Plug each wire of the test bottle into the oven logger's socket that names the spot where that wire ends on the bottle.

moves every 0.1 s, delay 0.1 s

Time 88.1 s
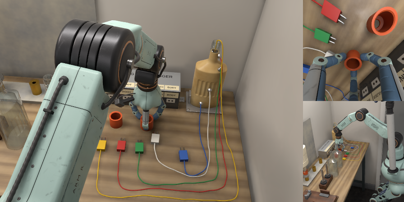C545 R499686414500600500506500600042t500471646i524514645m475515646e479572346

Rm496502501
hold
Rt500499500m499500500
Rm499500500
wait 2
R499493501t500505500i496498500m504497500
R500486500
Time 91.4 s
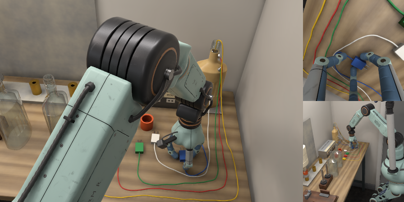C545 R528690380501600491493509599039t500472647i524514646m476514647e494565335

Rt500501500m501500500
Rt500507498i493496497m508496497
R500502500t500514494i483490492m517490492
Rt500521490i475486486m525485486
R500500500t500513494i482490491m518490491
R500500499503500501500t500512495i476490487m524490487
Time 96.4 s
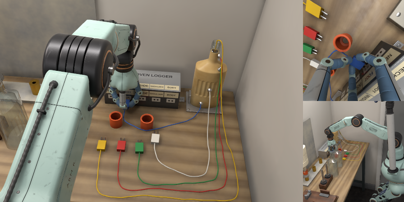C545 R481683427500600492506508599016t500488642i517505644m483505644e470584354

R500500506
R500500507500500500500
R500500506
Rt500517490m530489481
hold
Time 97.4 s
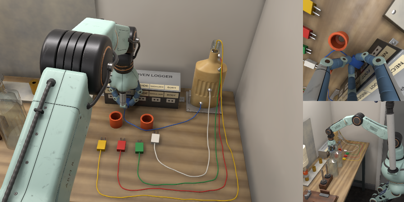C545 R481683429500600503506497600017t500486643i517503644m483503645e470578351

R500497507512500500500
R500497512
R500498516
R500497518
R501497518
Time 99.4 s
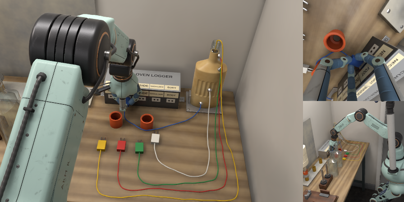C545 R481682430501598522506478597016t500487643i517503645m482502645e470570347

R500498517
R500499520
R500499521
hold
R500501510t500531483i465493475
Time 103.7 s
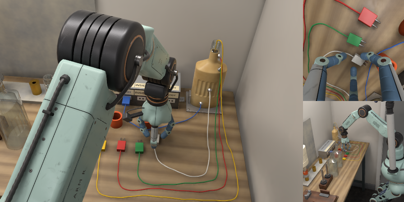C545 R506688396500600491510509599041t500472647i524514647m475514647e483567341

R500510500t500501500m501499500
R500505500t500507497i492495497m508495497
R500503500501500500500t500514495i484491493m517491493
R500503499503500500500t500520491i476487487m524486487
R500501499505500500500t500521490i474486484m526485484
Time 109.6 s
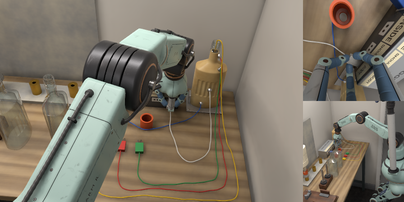C545 R519682429501599516506484599020t500481645i517497643m483497644e488582348

R499502496
R499501494
R499501495
Rt500518490i470490481m531489480
Rm531488479
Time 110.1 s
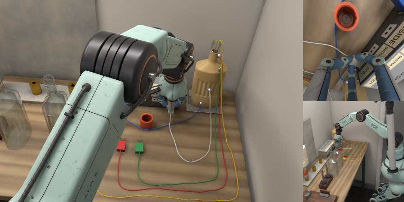C545 R519682427502598518506482598015t500489643i517504645m482504645e488577346

Ri470488480
Ri471487480m530487479
R500501500t500509494i478491487m523491486
R500501501t500494501i494501497m506500497
Rt500484503i506507501m494507500
Rt500483504i508509502m492509501
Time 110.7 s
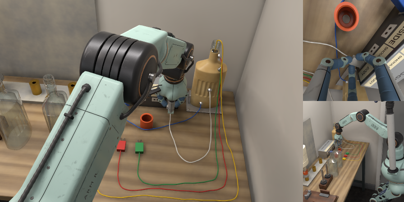C545 R519682427502598519506481598018t500487643i518505645m482505645e488578346

Rt500483504i508510502m492509501
Rt500493502i504506501m496506501
R500499500t500499500i501502500m500502500
R499494498t500502500
R498489494499500500500
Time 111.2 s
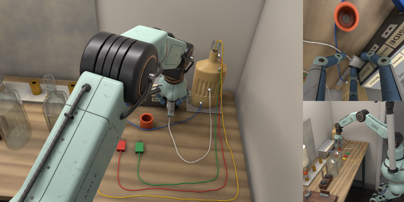C545 R519681427501598519506481598042t500471647i525515647m475514646e488577345

R494485486497499500500m501500500
R489484478495498500500
R482490469493498500500
R477497462491497500500
R476502461490497500500
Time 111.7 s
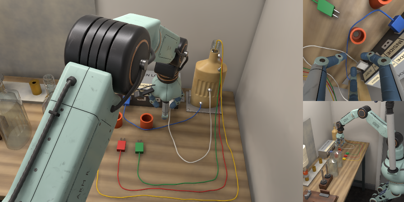C545 R510676413501600509502491600041t500472647i525515647m476514646e483565340

R476504461489497500500
R476505461490496500500
R476506461491497500500
R481507468493498500500
R487508476496499500500
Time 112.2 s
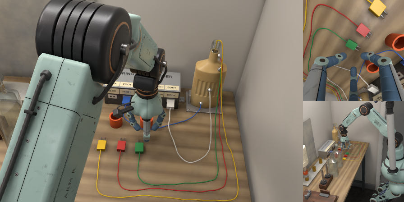C545 R497679393501600493497507600041t500472647i525515647m476514646e477557336

R493508484
R497506490
R499504495
hold
R500501500
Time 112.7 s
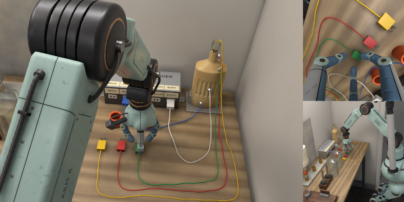C545 R495681388501600492496508600041t500472647i525515647m476514646e477556335

hold
hold
hold
R499504498
R499510497
R500515497500501500500
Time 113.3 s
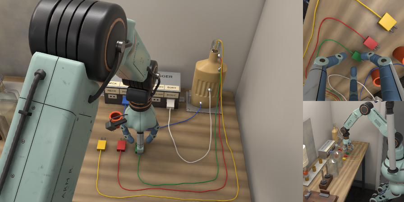C545 R495684387501600492496509600041t500472647i525515647m476514646e477557336

R500518498
R500515499
R500509500t500503500i497498500m502498501
R500505500t500507497i492495497m507495497
Rt500505500i496498500m503498500
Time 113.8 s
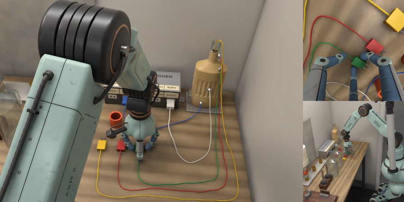C545 R495690387500600491497509600038t500473647i524514646m477514647e478561338

R500502500502500500500t500504500i497498500m504498500
R500501499505500501500t500502501i498499501
R500502498508500501500t500505500m503499501
R500503498509500501500t500501500i499500500m501500500
Rt500510496i489494495m511494495
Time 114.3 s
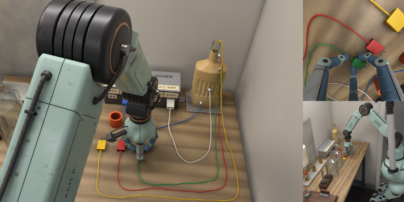C545 R495690386500600500497500600029t500478647i520511647m481511647e478559336

R500504501502500500500t500516493i480489490m520489489
Rt500523488i472484482m528484482
Rt500525487i471484480m530484480
R500503501i471487481m530486480
hold
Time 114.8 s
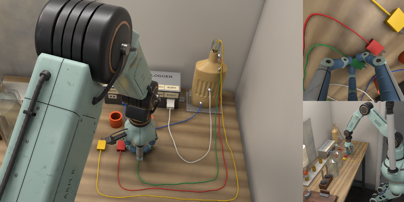C545 R495691386500600503497497600015t500489642i517504644m483505645e478558335

Rt500515491
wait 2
R500496501
R500488502
R501477505
R502468510500501500500
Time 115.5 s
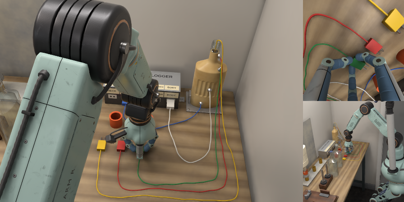C545 R495687387500600503497497600015t500489642i517504644m482505645e478555333

R505470519499503499500
R508476529498504499500
R511486540497505499500
R514493548497506499500
R514498550497506499500
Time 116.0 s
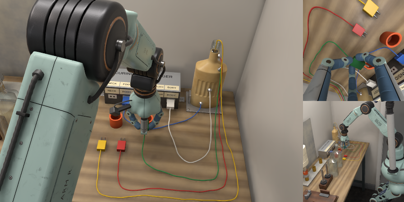C545 R500674402501600500504500600015t500490642i517504644m482505645e478561338

R513502547498505499500
R509511538499503499500
R506519527
R503518516
R501514508
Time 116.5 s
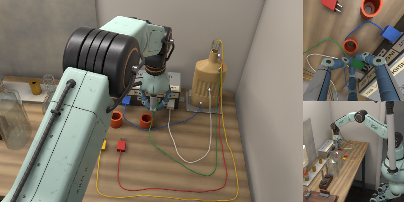C545 R506680422502600496510504599015t500490642i517504644m482505645e481581350

R500508503
R500503501
hold
R500501500500501500500
hold
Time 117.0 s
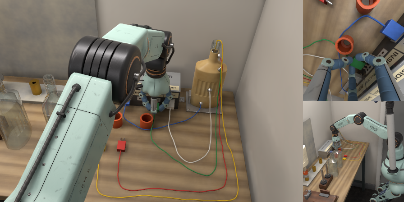C545 R506683423502600496510503599015t500490642i517504644m482505645e481582350

hold
hold
R500499500
R500499501499501500500
R500499502
R500500503
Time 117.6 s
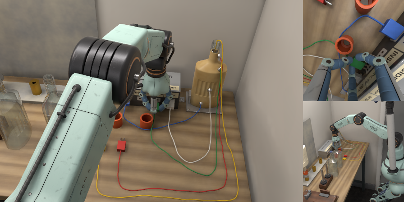C545 R506683424502600495512504599015t500490642i517504644m482505645e481583351

R500500504
R500500505
R500500505
R500500505t500515491
R500500506
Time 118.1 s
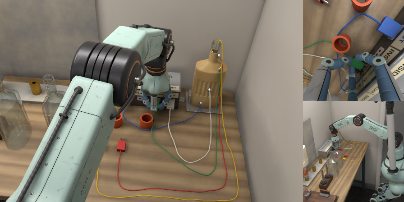C545 R506683426502600495512505599015t500489642i517504644m482505645e481586352

R500500507m530488480
hold
R500500504
hold
hold
R500500503506499500500
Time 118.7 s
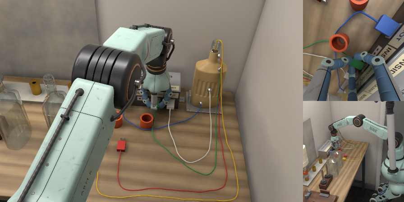C545 R506683427502600495511504599015t500489643i517500644m482505645e481588352

R500499503512498501500
R500498502514498501500
R500498503514498500500
R500498507509499500500
R500498511
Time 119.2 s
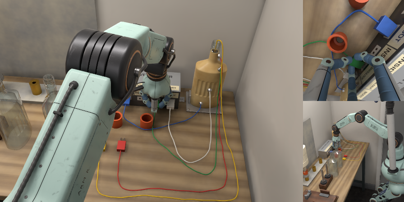C545 R506683427501599513508487599015t500489643i517500644m482504645e482576347

R500497514
R500497516
R500498515
R500498517
R500498518
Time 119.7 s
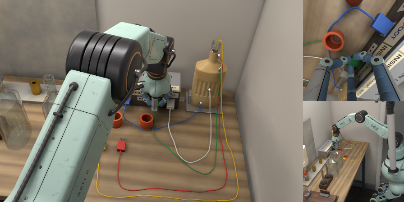C545 R506682429501599514508486599017t500485643i517497643m482501644e482578348

hold
R500500508t500523489
R500501500
R499501495
R499501493
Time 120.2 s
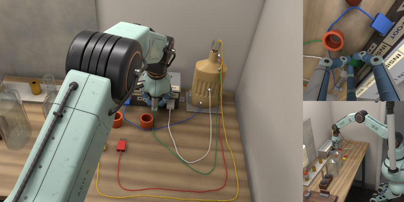C545 R506682429501599515508485598016t500487643i516499644m482502645e482576347

R499500495
Ri470491481m532488479
hold
Rm532486479
Ri472488481m531486479
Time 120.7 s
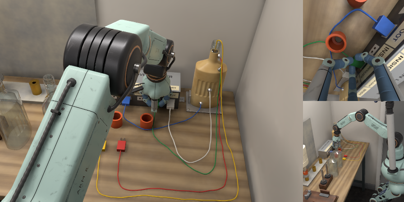C545 R506682427502599516508484598014t500491642i516503645m482506646e482575346

R500500500t500507495i479492487m524490486
R500500501t500493501i496501497m507500496
Rt500483504i508508501m495507500
Rt500481505i509510502m493508501
Rt500482504i509510502m493509501
Rt500494501i504507501m496505501
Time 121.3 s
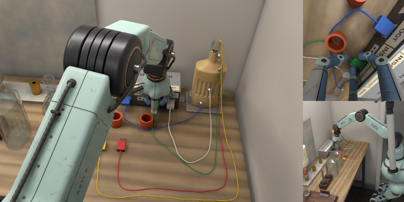C545 R506682428501599516508484598039t500472647i524511646m476513646e482575347

R500499499t500500499i500503501m499502501
R499494498t500503500m501499500
R498489494m501499500
R494485486498500500500
R488485478496499500500
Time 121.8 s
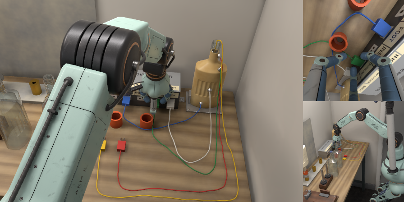C545 R505679426502599516508484598041t500472647i525514647m475514647e481572345

R480491470493499500500
R475498464491499501500
R473502462490499501500
R474503462490500500500
R473505462491500500500
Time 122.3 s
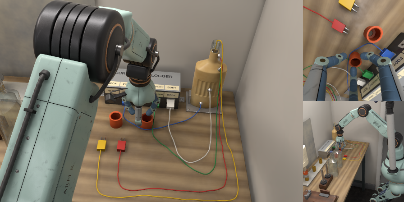C545 R491677405500600500507500600041t500472647i525514647m475514647e474560338

R475506464492499501500
R480507469494499501500
R486508476496500500500
R492508485
R496507492
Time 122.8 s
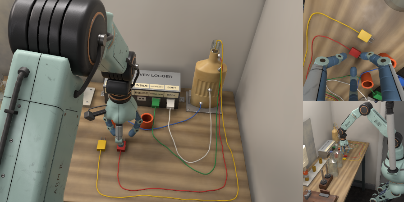C545 R481680391500600492506508599041t500472647i525514647m475514647e470556336

R498504495
R500502498
hold
hold
hold
R500504498
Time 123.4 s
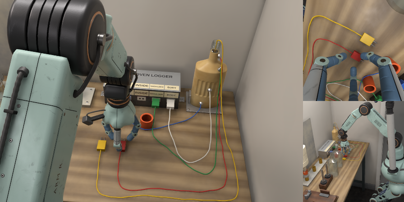C545 R480682389500600491506509599041t500472647i525514647m475514647e470555336

R500509496
R500515496
R499518497
R499515499
R500510500t500501500i499499500
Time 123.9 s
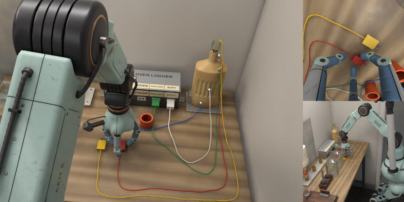C545 R480689388500600491506509599041t500472647i525514647m475514647e471559339

R500505500t500507498i491495497m508495497
Rt500505500i495497500m504497500
R500502499502500500500t500505500i496498500m504498500
R500501499505500500500t500503501i498499501m502499501
R500503498508500500500t500503500i500501500m500501500
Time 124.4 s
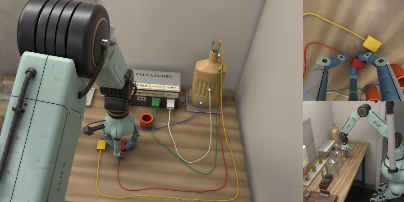C545 R480690388500600493506507600029t500477647i519511646m480511646e471559339

R500503499509500500500t500509496i490494495m511494495
R500503500506500500500t500516493i481489490m519489490
Rt500522489i474485484m526485484
Rt500524487i471485481m529485481
Rm529486481
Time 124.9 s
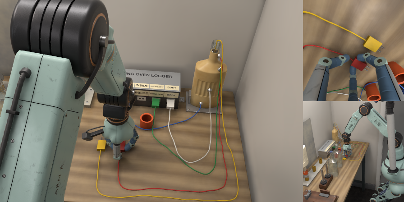C545 R480690387500600503506497600020t500483645i517506644m482507645e471556336

Rt500516491i471489482
R500501500
hold
Rm529488482
hold
hold
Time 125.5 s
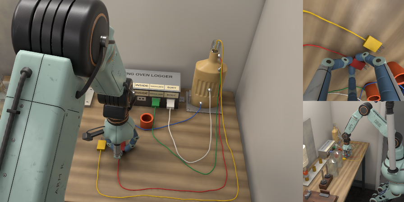C545 R480691388500600503506497600015t500489643i517504644m482505644e471556336

R500495501
R500488502i471489481
R498476505m530489481
R497468510
R494469521498501500500
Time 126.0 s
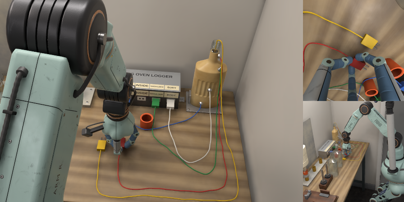C545 R480683389500600504506496600015t500490643i517504644m482504644e470552332

R490476531497502499500i470489481
R486485542497502499500
R484492548497502499500
R482497549497502499500t500515491
R482502546497502499500
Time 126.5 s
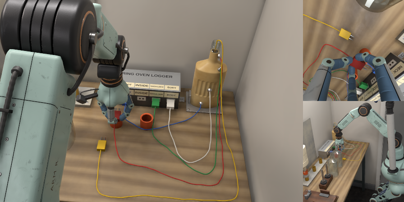C545 R474674410501600498510502600015t500490643i517504644m482504644e466562342

R485512536
R490520526
R495520515
R499515508
R500508504
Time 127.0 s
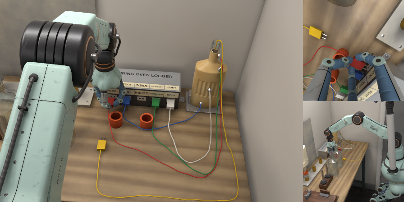C545 R468681425502600495511505599015t500490643i517504644m482505644e463576351

R500504501
hold
R500500500
hold
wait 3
R500499502
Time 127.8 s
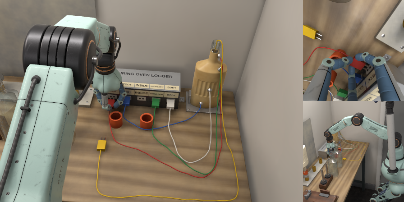C545 R468683426502600496511504599015t500490643i517504644m482505644e463578352

R500499503
R500500504
R500501505
R500501505
R501500505
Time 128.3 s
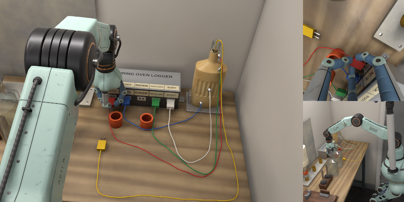C545 R468683427502600496511504599015t500490643i517504644m482504644e463580353

R501500506t500516490
R500500507500499500500
R500500505
R500499503500500500500m530489481
R500500503
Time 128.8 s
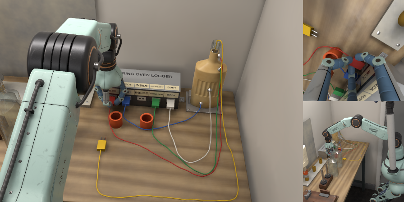C545 R468683429501600495510505599015t500489643i517503644m482504644e463582354

hold
hold
hold
R500500502506499500500
R500499502512498501500
R500498502515498501500
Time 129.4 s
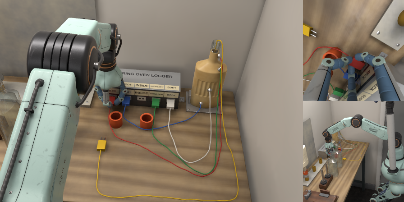C545 R468683429502600498510502600015t500489643i517503644m482503644e463581353

R500498503514498501500
R500498506509499500500
R500498510
R499498512
R500498513
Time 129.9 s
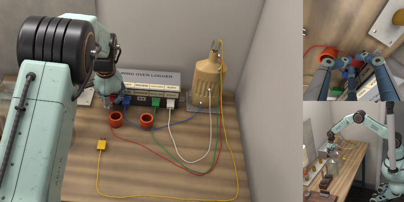C545 R469683430501599515508485599015t500489643i517502644m482503645e464572349

R500498515
R500497517
R500498518
R500498516
R499499508
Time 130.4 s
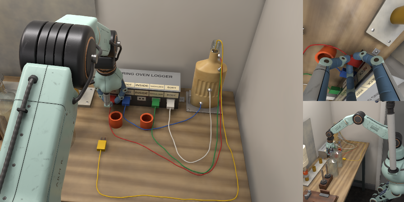C545 R469682432501599513508487599019t500482645i517497644m482497644e464575350

R499499500
R499500495
R499499493
R499499494
Ri470489480m531489480
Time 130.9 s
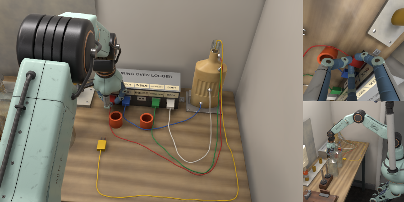C545 R469682430501599516508484598015t500489643i517503645m482503645e464571348

Rt500516491
Ri469488479
Rt500515491i470487480m530487480
R500499499t500507495i478491487m523491487
R500499500t500493501i494501497m507500497
Rt500482504i507508501m494507501
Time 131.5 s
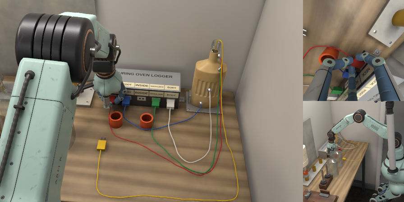C545 R469682430501599516508484598015t500490643i517504645m482505645e464570348

Rt500481504i508509501m493508501
Rt500482504i508510501m493509501
Rt500494501i504505501m496506501
R500499500t500501500i501502500m499502500
R501494499m501500500
